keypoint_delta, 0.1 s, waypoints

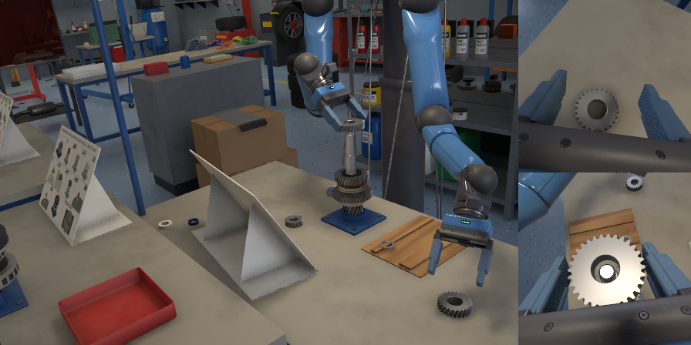R 212 383 1272, 44 64 -63, -82 0 -57, 84. L 346 604 833, -44 64 -63, -82 0 58, 85. Base. Camera 695, -4 37 93, 99 11 0

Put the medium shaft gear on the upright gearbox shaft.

R500550501489499492510499507 L500500499499500503498501502 B500500500
